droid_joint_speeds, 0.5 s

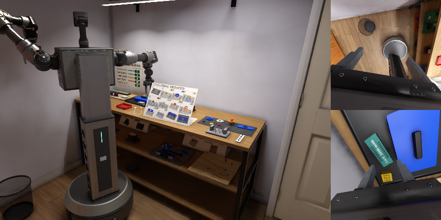R joints 91 77 -117 68 -66 10 69, 382 -707 85, 0 1 -100, -24 97 1, 54. L joints 151 39 -122 126 -72 42 169, 396 285 438, 0 0 -100, 0 -100 0, 110. Torso joints 787. Base. Camera -1528 411 639, 77 -54 -32, -57 -82 2

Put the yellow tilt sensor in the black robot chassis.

[-0.17, -0.44, 0.00, -0.62, 0.02, 0.27, -0.06, 0.51, 0.00, 0.00, 0.00, 0.01, 0.00, 0.00, 0.01, 0.00, 0.000, 0.000, 0.000, 0.000]
